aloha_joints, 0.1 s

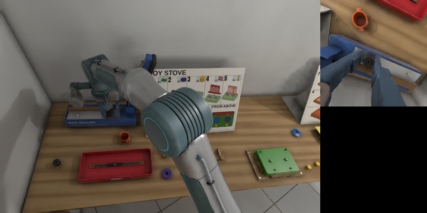R joints 1 43 72 0 65 27, 696 -13 82, 1 1 -100, 48 88 1, 31. Torso joints 56. Base. Camera 219 172 752, 43 -46 -78, -65 -76 9
[0.023, 0.744, 1.260, 0.009, 1.126, 0.471, 0.35, 0.056, 0.000, 0.000, 0.000]

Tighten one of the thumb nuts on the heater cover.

[0.019, 0.731, 1.282, 0.011, 1.122, 0.050, 0.35, 0.056, 0.000, 0.000, 0.000]
